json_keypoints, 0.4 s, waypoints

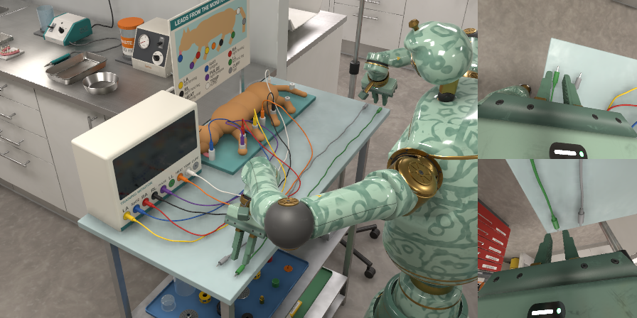R 381 -488 47, 1 -47 -88, 100 0 1, 22. L 381 418 47, -2 46 -89, 100 1 -2, 21. Base. Camera -141 1184 1003, 46 -67 -58, -83 -55 -2
{"right": {"points": [380.3, -431.3, 153.3, 360.5, -487.4, 47.0, 402.0, -487.6, 47.5]}, "left": {"points": [382.6, 362.5, 153.1, 401.1, 418.4, 46.5, 360.0, 418.1, 47.2]}, "base": [0.0, 0.0, 0.000]}

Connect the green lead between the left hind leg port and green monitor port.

{"right": {"points": [380.8, -428.9, 123.3, 361.0, -485.3, 17.2, 402.5, -485.3, 17.6]}, "left": {"points": [382.2, 358.4, 123.4, 401.0, 414.8, 17.2, 359.8, 414.9, 17.9]}}
